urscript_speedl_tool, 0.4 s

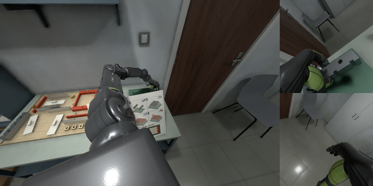R 437 219 -304, 0 100 0, 91 0 42, 96, tips 15 -12 123, 21 106 124, 4 106 125, -13 107 122, -28 104 102. L 133 581 628, 2 100 -1, -99 2 -13, 26, tips 15 -27 124, 23 -67 126, 7 -67 125, -10 -42 56, -22 -42 51. Base. Head 66 43. Camera 1430, 0 69 73, 100 0 0

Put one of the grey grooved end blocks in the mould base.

speedl(in_tool([-0.002, -0.001, 0.000, 0.00, 0.00, 0.00]), a=5) # right
rq_move(0) # right
set_thumb([0.000, 0.000, 0.000]) # right
set_index([0.000, 0.000, 0.000]) # right
set_middle([0.000, 0.000, 0.000]) # right
set_ring([0.000, 0.000, 0.000]) # right
set_little([0.000, 0.000, 0.000]) # right
speedl(in_tool([0.001, 0.001, -0.001, 0.00, 0.00, 0.00]), a=5) # left
rq_move(165) # left
set_thumb([-0.011, 0.111, 0.043]) # left
set_index([0.007, -0.065, 0.018]) # left
set_middle([0.002, -0.060, 0.023]) # left
set_ring([0.001, 0.003, 0.000]) # left
set_little([0.000, 0.000, 0.000]) # left
set_base([0.000, 0.000, 0.000])
set_head([0.00, 0.00])
